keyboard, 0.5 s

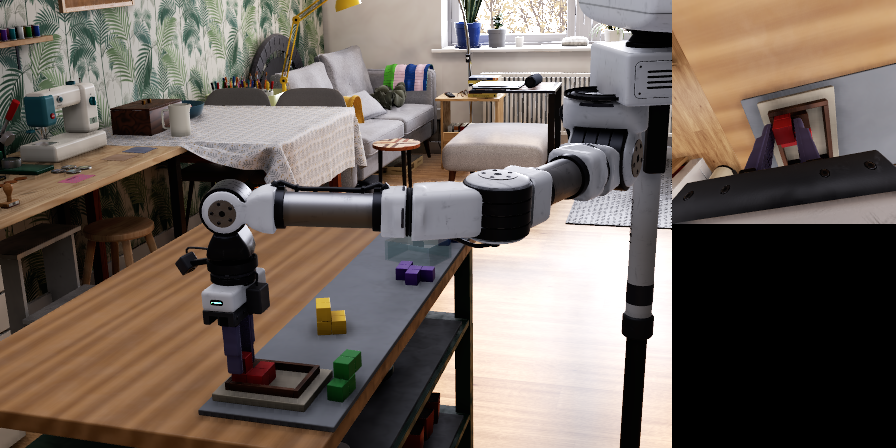R -158 535 1213, 1 100 0, 34 0 94, 28. Base. Camera 1466, -1 27 96, 100 4 0

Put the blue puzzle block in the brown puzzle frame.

> d3 r27 w6 e4 z2
